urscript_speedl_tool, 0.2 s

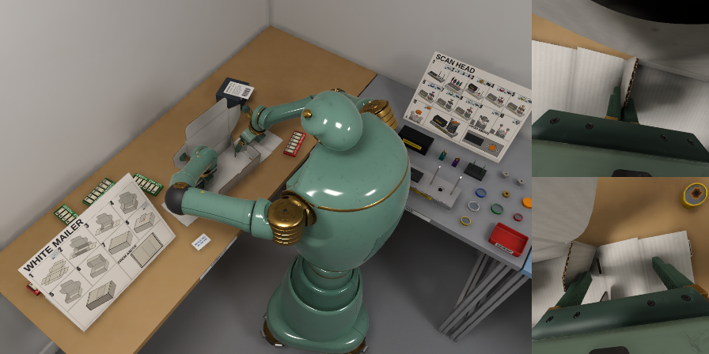R -73 1412 1216, -33 92 23, 64 4 77, 107. L -246 1424 1011, -18 97 15, 65 0 76, 2. Base. Camera 2301, 0 81 59, 100 0 0

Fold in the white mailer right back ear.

speedl(in_tool([0.079, -0.104, 0.041, 0.00, 0.00, 0.00]), a=5) # right
rq_move(6) # right
speedl(in_tool([0.000, 0.000, 0.000, 0.00, 0.00, 0.00]), a=5) # left
rq_move(255) # left
set_base([0.000, 0.000, 0.00])
